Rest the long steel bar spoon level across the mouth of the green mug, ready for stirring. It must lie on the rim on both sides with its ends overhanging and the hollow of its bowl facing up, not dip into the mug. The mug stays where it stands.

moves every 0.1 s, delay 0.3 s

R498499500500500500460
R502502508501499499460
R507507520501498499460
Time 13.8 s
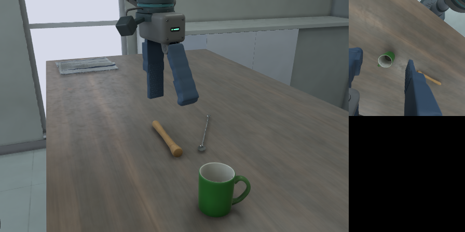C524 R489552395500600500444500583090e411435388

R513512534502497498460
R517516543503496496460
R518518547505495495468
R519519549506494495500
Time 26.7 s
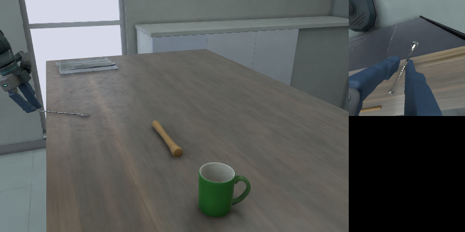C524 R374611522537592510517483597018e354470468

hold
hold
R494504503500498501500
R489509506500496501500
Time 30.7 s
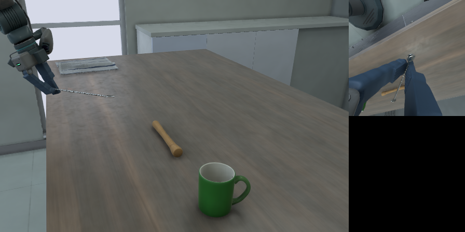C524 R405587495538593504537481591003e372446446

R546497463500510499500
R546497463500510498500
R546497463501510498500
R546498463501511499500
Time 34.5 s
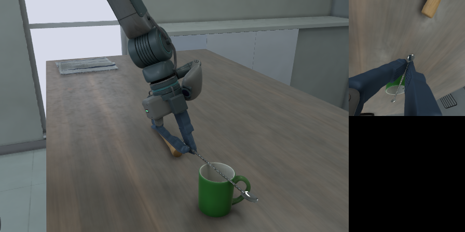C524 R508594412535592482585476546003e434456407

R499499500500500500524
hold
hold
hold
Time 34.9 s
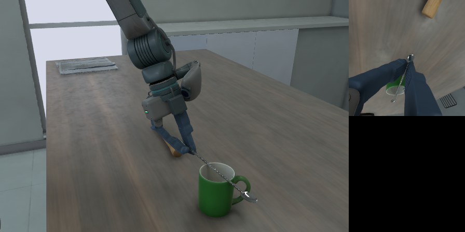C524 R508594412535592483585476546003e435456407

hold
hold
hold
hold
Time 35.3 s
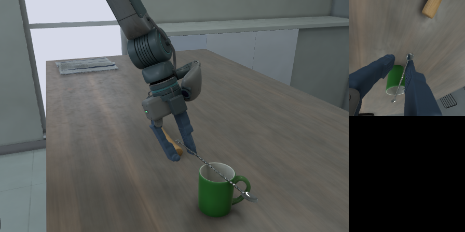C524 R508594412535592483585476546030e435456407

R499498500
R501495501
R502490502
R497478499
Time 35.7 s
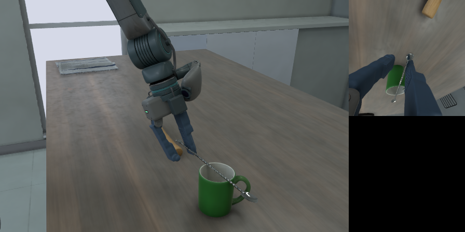C524 R508594412535592483585476546030e435456407

R488466496
R477457493
R469457493
R470465493
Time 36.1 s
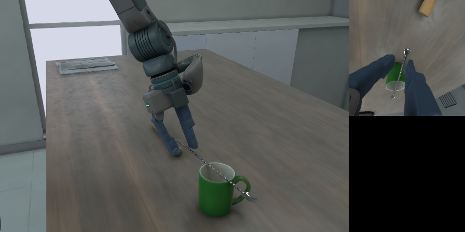C524 R508588412535592483585476546030e433454406

R476476495
R487487497
hold
R499499500
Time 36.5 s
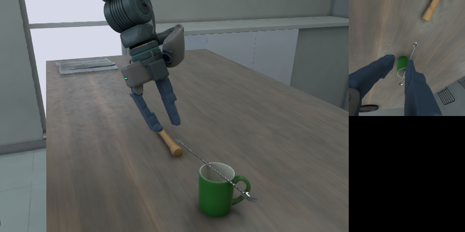C524 R497573409536592483585475546030e418441402

hold
hold
hold
hold
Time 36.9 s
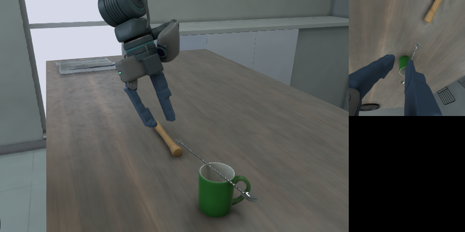C524 R495571409535592483585476546030e415439401

hold
hold
hold
hold
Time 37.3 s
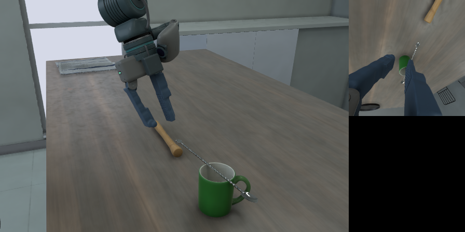C524 R495571409535592483585476546030e415439401

hold
hold
hold
hold
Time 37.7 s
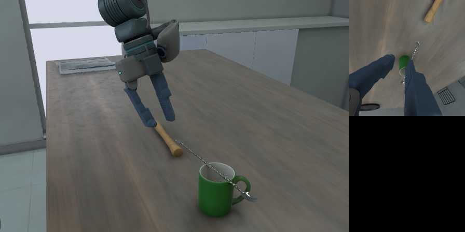C524 R495571409535592483585476546030e415439401

done
